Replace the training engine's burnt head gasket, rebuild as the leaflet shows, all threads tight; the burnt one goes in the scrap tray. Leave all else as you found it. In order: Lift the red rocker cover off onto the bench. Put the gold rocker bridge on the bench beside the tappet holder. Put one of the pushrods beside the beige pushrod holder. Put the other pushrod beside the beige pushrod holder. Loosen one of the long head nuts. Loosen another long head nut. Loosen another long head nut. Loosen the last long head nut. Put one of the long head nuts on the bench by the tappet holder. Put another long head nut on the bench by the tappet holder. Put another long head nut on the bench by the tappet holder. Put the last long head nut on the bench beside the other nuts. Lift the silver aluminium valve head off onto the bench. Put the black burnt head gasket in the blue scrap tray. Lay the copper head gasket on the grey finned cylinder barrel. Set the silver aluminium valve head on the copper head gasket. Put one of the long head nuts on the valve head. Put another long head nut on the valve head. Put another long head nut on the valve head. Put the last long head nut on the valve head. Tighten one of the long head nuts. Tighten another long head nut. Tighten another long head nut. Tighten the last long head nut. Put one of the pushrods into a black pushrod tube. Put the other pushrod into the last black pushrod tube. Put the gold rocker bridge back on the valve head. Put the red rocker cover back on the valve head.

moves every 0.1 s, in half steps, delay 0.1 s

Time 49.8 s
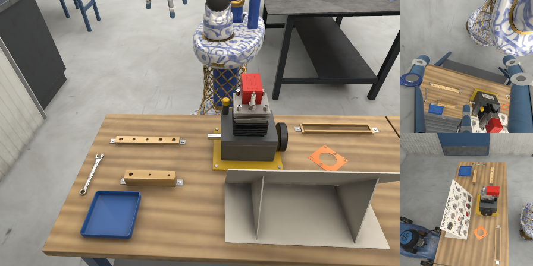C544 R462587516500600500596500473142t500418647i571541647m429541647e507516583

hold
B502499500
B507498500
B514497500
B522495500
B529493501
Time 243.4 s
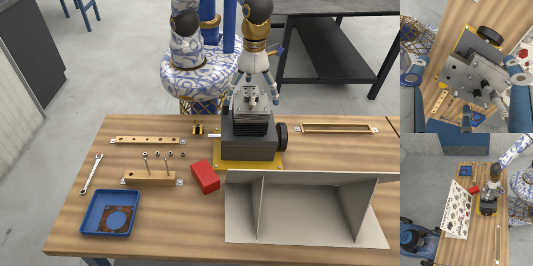C544 R528620421501600499494499400142t500418646i571541647m429541646e492520485

R494442498502500501500t500501500i499500500m501499500
R483458496t500507500i495497500m506497500
R473470494503500502500t500512500i490494500m511494500
R464474493t500512500i490494500m511494500
R458478491t500509500i491494500m510494500
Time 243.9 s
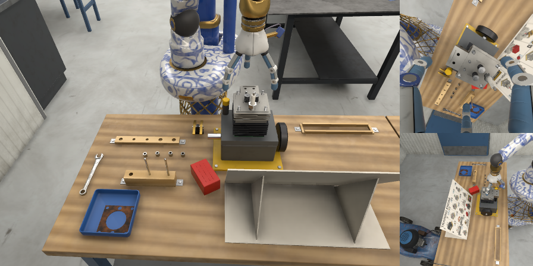C544 R525607421501600500494500400134t500425647i565538647m435538647e489518489

R455478492t500506500i491494500m510494500
R454478494t500504500i490494500m510494500
R455484492t500505500i490495500m510494500
R453492491t500507500i490495500m510494500
R453502491t500508500i490495500m510494500
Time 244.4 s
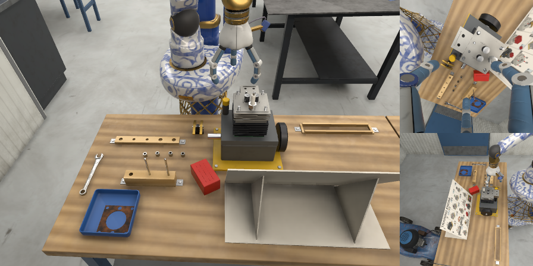C544 R512601418501600500494500400100t500437647i549528647m452528647e485517492

R455514492t500509500i490494500m510494500
R459526493t500509500i490494500m510494500
R464534493t500509500i490494500m510494500
R469538496499500502500t500508500i489494500m510494500
R472538496t500510500i489494500m511494500
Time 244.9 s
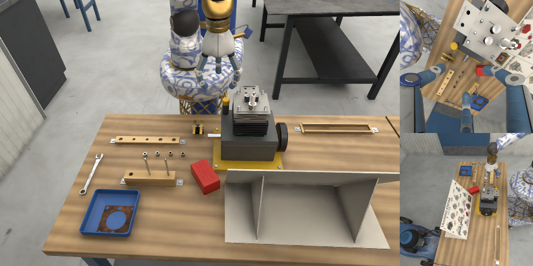C544 R502606416500600501494501400071t500450647i536521647m466520647e484517491

R472540496t500512500i489493500m511494500
R470540495t500512500i489493500m511494500
R472540496t500513500i490494500m506496500
R472540496t500513500i494497500m505497500
R473540494t500513500i496498500m504498500
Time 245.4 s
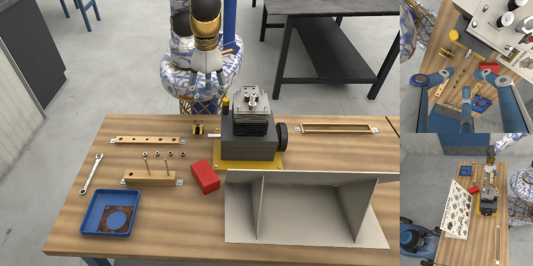C544 R495616415500600500494500400036t500467647i520511647m480511647e483518487

R473540494t500505498i492495496m508496497
R472540496t500519491i475485484m526485484
R472540496t500503499i498499499m502499499
R472540496t500513495i488493493m512493493
R472540496t500493505i510508506m490507506e504510476
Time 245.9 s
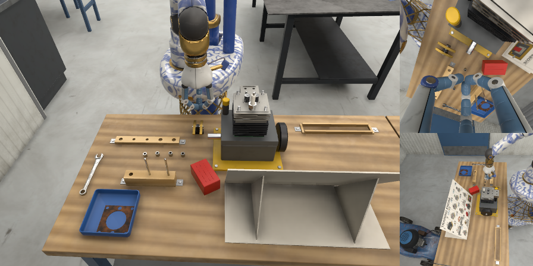C544 R488627414500600500494500400001t500487642i506501641m494502641e483520481

R472540496t500495504e504510476
R472540496t500493504e500510474
R470540495
R472540496
R472540496
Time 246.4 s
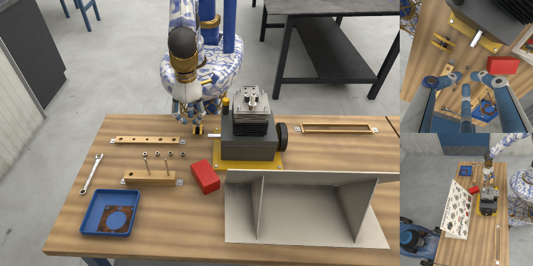C544 R480638413500600500494500400020t500481647i515509647m485508647e483523474

R472540496
R472540496
R472540496
R473540494
R472540496
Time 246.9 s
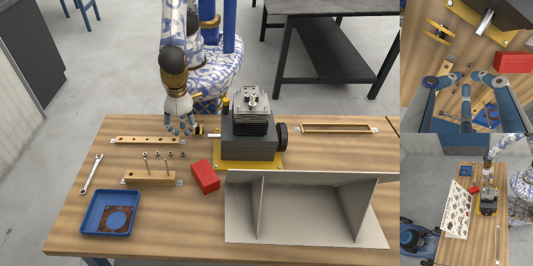C544 R472650411500600501494501400021t500481647i516509647m484509647e480528465

R472540496
R472540496498500499500
R473540494
R472540496
R474536495
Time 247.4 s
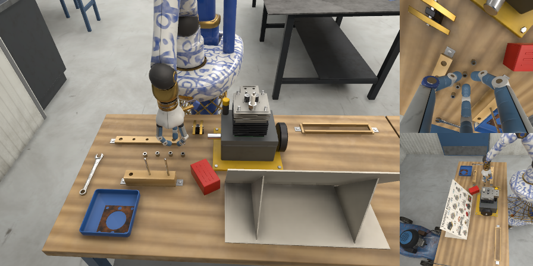C544 R465659410500600500494500400021t500481647i516509647m484509647e477532458

R481528497
R487518498
hold
hold
hold
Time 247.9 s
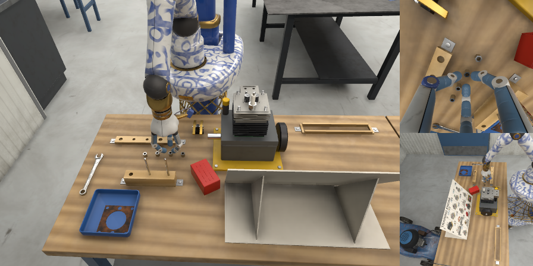C544 R461666409500600500494500400021t500481647i516509647m484509647e474536454

hold
R503504499
R503512499
R503522499
R503526499
R502524501
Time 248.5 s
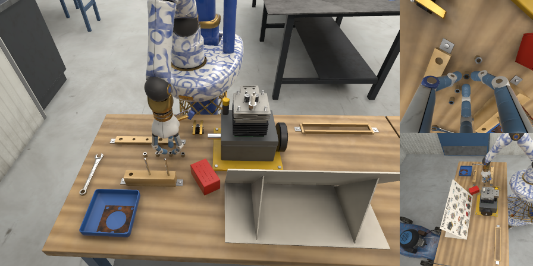C544 R461669409500600500494500400021t500481647i516509647m484509647e474538451

R500516500
R500508500
hold
hold
Rt500505500i495497500m505498500
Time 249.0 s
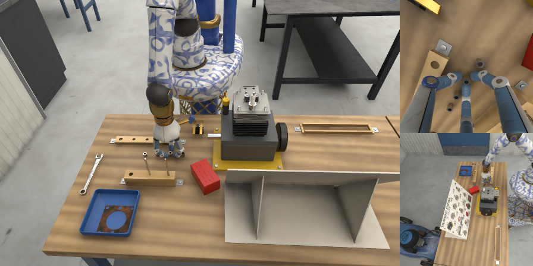C544 R462672409500600500494500400021t500481647i516509647m484509647e473540450

hold
Rt500505500i495497500m505497500
Rt500505500i496498500m504497500
Rt500504498i495497497m506497497
Rt500508496i489494493m512494493
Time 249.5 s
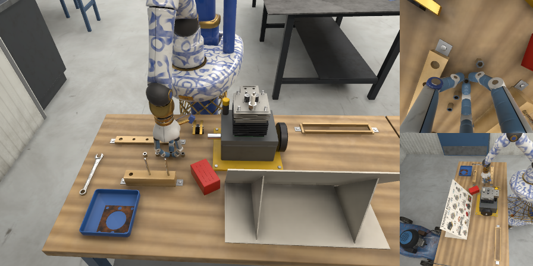C544 R462672409500600500494500400010t500487647i511506648m488506648e473540450

Rt500512492i483490488m517490488
Rt500512493i484491490
Rm515491490
Ri485492491
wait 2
R500488500
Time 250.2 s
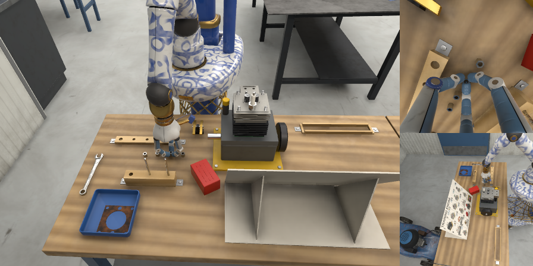C544 R462672409500600500494500400007t500488646i510505646m490506646e473540450

R504474501
R520454506
R539438509
R559426515
R573422517502500501500
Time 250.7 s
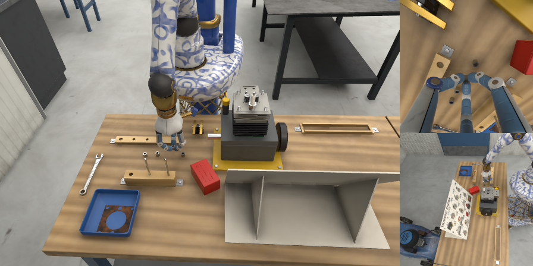C544 R466663410500600500494500400007t500488646i510505646m490506646e477534456

R581420519
R583418519
R582418520
R581418519
R581418519
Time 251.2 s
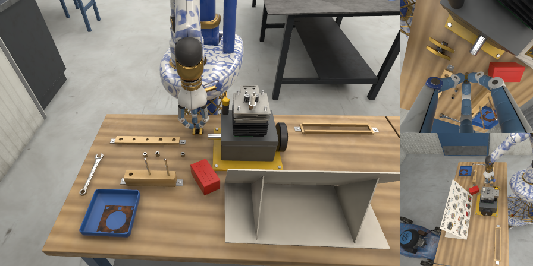C544 R486642415500600500494499400007t500488646i510505646m490506646e486523474

R582418518
R582418518
R582420518
R576432516
R567446515
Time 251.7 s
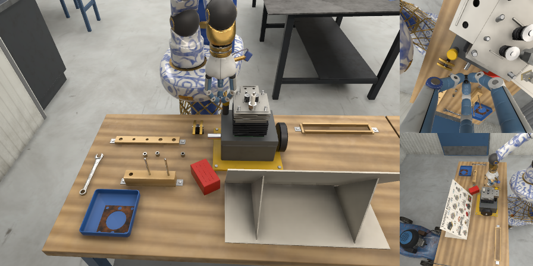C544 R509619420500600499494499400007t500488646i510505646m490506646e487518489

R550472511
R533490508
R517500504
R506502502
hold
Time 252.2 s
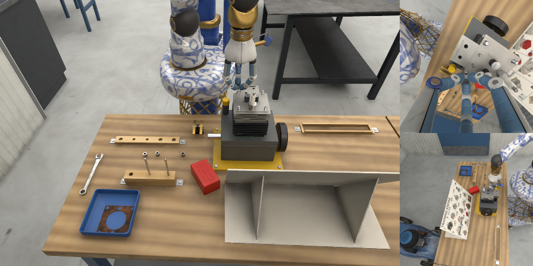C544 R519614423500600500494500400007t500488646i510505646m490506646e488518490

hold
hold
R500504500
R499508502
R499510502
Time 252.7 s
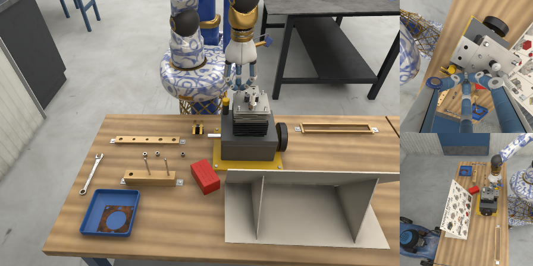C544 R519615423500600500494500400007t500488646i510505646m490506646e488518490

R500510500
R500510500
R500510500
R500508500
R500508500
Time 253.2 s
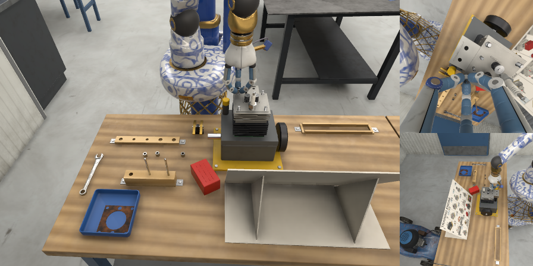C544 R519618423500600500494500400007t500488646i510505646m490506646e489518489

hold
R500500500
R502500501
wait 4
Rt500510495i486493492m513491492
R502500501t500504498i494497497m506496497
Rt500499500i501500500m500501500
Ri501500500m499500500
Rt500498500i501501500m499501500
Rt500498500i502501500m499500500
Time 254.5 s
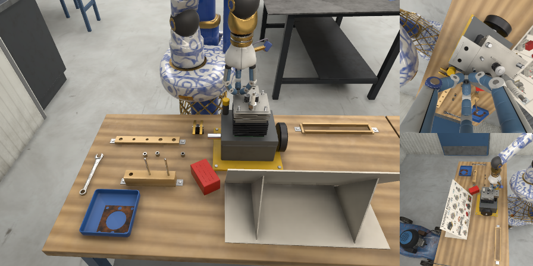C544 R519618423500600500494500400012t500486646i512507646m488507647e489518489

Rt500497500i503502500m498501499
Rt500498500
Ri502501500
Rm498501500
Rt500499500i501501500
Ri501501500
Rt500498500
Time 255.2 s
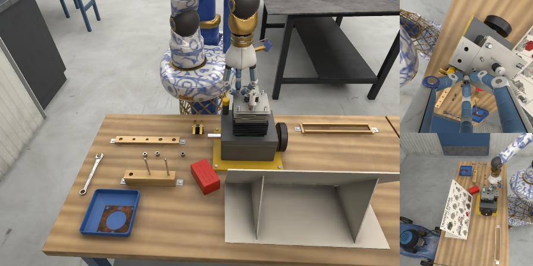C544 R519618423500600500494500400019t500483646i515509646m485509646e489518489

Rt500499500
Rt500499500
Rt500500501
R500492500i501500500
R500482500
R497472501
R493464500
R483474496
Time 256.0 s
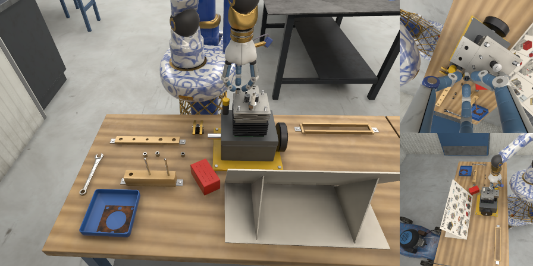C544 R519614423500600500494500400020t500482647i516509646m484509646e488518490

R474494495
R464516493
R453530491
R438546488
R426558485
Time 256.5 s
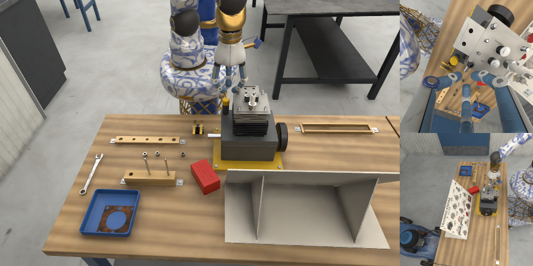C544 R510616421500600500494500400020t500482647i516509646m484509646e486517491

R420566483
R417568484
R417568484
R417566484
R419566485
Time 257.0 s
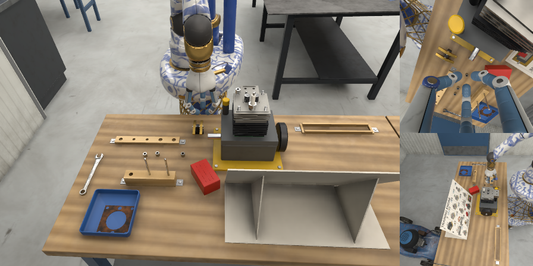C544 R487635417500600501494501400020t500482647i516509646m484509646e484521479

R416568486
R417568484
R417568484
R419566485
R419566485
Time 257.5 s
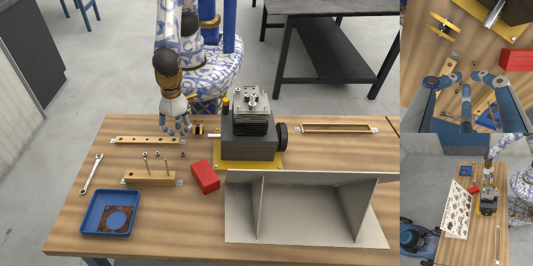C544 R467651413500600501494501400020t500482647i516509646m484509646e480527466

R426560485
R435552486
R453538491
R470524495
R487512498
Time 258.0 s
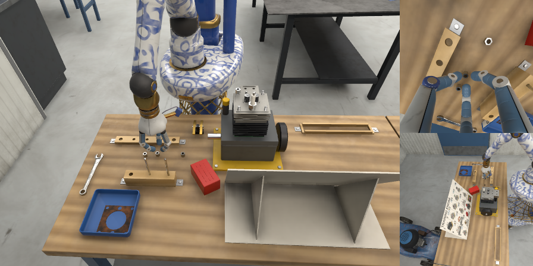C544 R451665410500600501494501400020t500482647i516509646m484509646e470536454

hold
hold
R500506500
R500512500
R500522500498500499500
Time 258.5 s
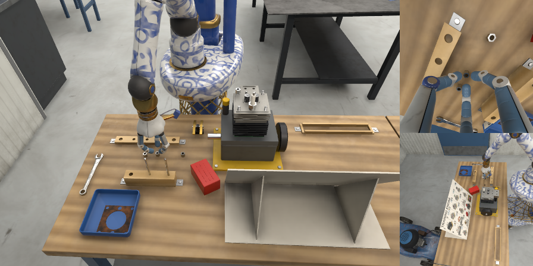C544 R450667410500600501494501400020t500482647i516509646m484509646e468537453

R500526500
R499524502
R501516503
R502508501
R500502500
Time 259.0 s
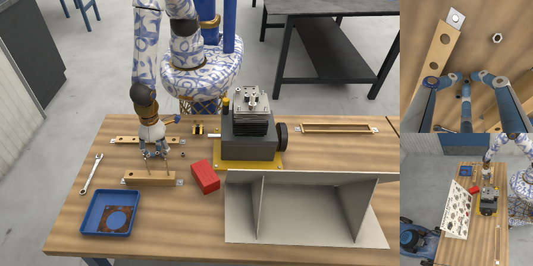C544 R450672410500600500494500400020t500482647i516509646m484509646e467540450

hold
Rt500503500i498499500m502499500
Rt500505500i496498500m504498500
Rt500505500
Rt500505500i496498500m504498500
R500500500t500504500i496498500m504498500
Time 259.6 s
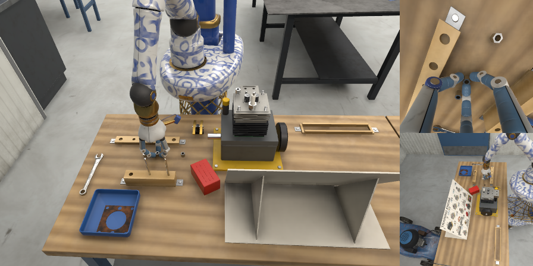C544 R450672410500600500494500400012t500487647i513507646m488507646e467541450

Rt500501500i496498500m501499500
Rt500505497i494497497m506496497
Rt500510494i489493492m512493492
R500500500500502500500t500514492i484491489m516491489
Rt500512493i485491490
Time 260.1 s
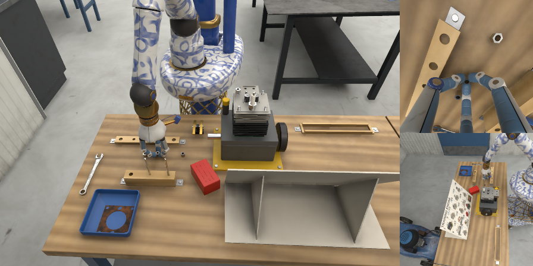C544 R450672410500600500494500400008t500489646i511506646m489506646e467541450

Rm515491491
Rm514491491
hold
R500498500
R500490500
R504478501
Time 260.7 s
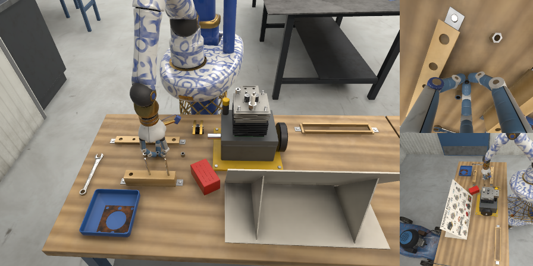C544 R450672410500600500494500400007t500489646i511506646m490506646e467541450

R520460499
R537444498
R558434495
R574430493
R584430493
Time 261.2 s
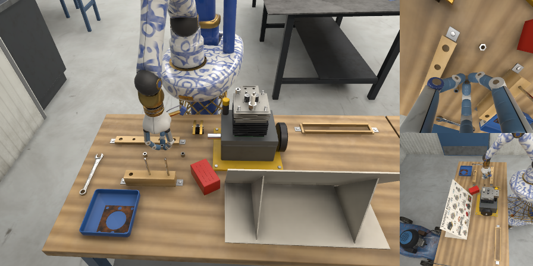C544 R457661409500600499493499400007t500489646i511506646m490506646e473534457

R583430494
R584428493
R584428493
R584428493
R584430493
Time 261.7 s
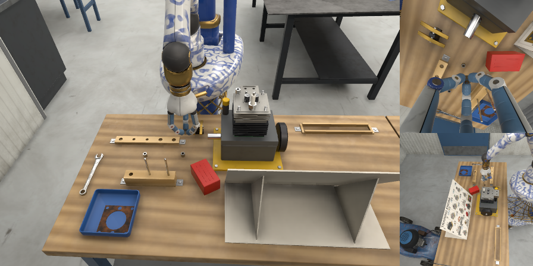C544 R481640407500600499493499400007t500489646i511506646m490506646e485524471

R584428493
R584428493
R584428493500498500500
R582430492
R576436493
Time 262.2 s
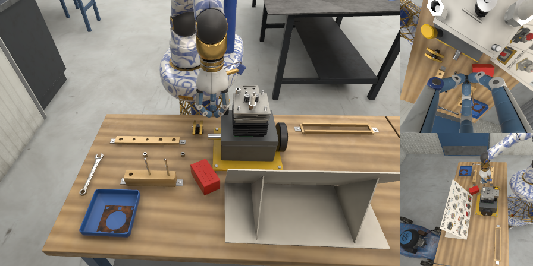C544 R501623405500600499494499400007t500489646i511506646m490506646e489522477

R568446494
R553466496
R537486495501500498500
R521506497
R508518498e513504494
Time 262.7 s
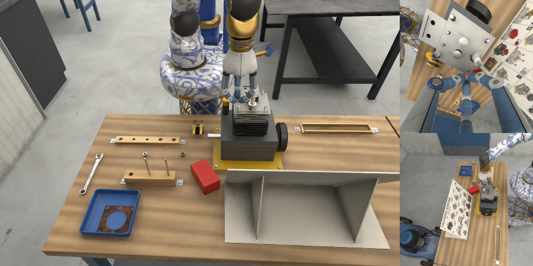C544 R517612404500600499494499400007t500489646i511506646m490506646e492522478

R502514501
hold
hold
hold
hold
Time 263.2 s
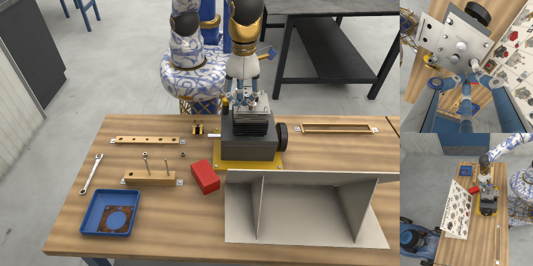C544 R518614404500600499494499400007t500489646i511506646m490506646e494523477

R498504499
R497510498
R498512499
R500510500
R500508500
R500508500
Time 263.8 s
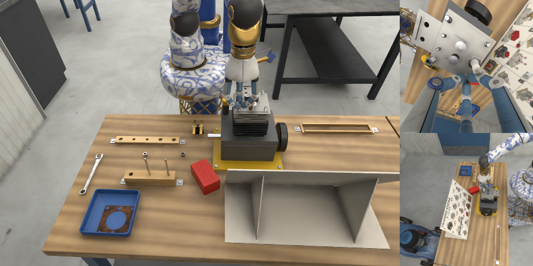C544 R518616404500600499494499400007t500489646i511506646m490506646e494523476

R500498500
hold
hold
hold
hold
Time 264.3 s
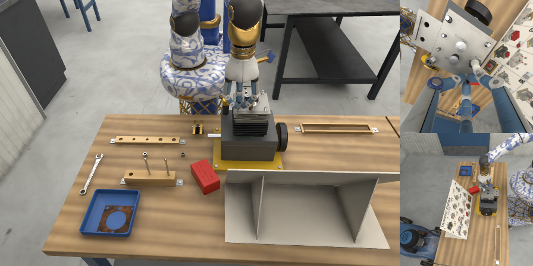C544 R518616404500600499494499400007t500489646i511506646m490506646e494523476

hold
R498500499
hold
R499502497
hold
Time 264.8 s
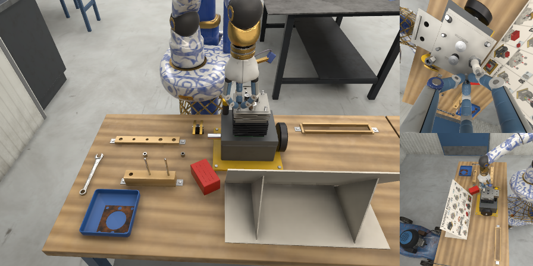C544 R517616404500600499494499400007t500489646i511506646m490506646e494523476

R501502498
R502502501
hold
R501502503
hold
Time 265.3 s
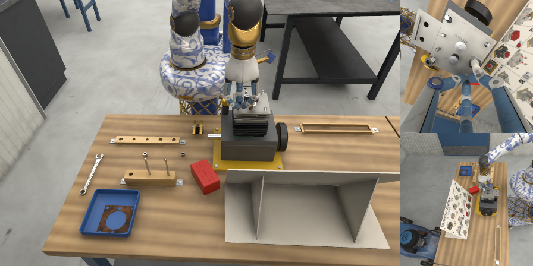C544 R518617404500600499494499400007t500489646i511506646m490506646e494523476

R499500502
hold
R497500501
R497502498
hold
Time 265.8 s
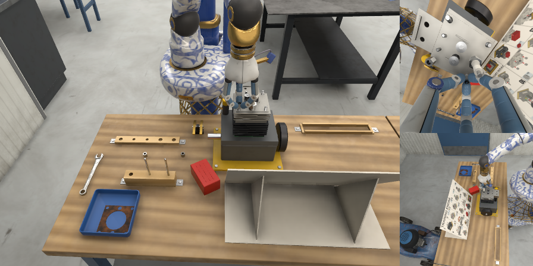C544 R517617404500600499494499400007t500489646i511506646m490506646e494523476

R499502497
hold
R499502497
hold
R501502498
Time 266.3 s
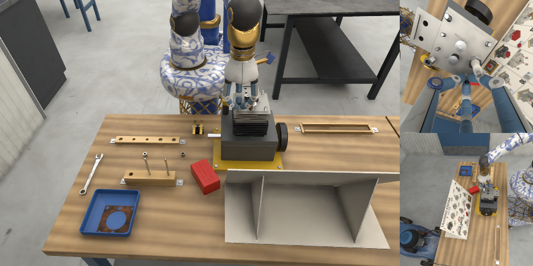C544 R517617404500600499494499400007t500489646i511506646m490506646e494523476

hold
hold
hold
Rt500508496i491495495m509495495
Rt500501499i498499499m502499499
Rt500499500i501500500m499500500
